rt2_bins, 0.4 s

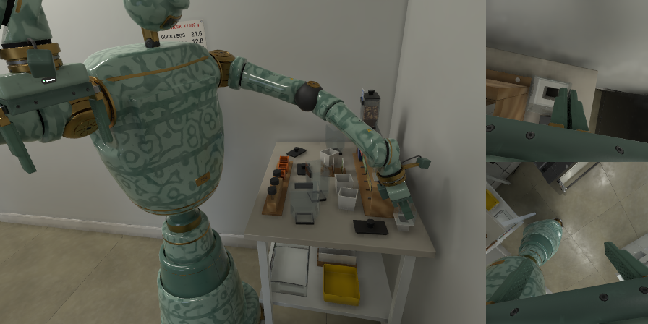R 250 -341 456, 0 0 -100, 0 -100 0, 110. L 663 280 72, 39 16 -91, 38 -92 0, 3. Base. Camera 730 -490 610, -58 68 -45, 79 61 -10

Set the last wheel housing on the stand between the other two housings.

0 128 128 128 128 128 128 0 128 127 160 128 128 128 255 128 128 128
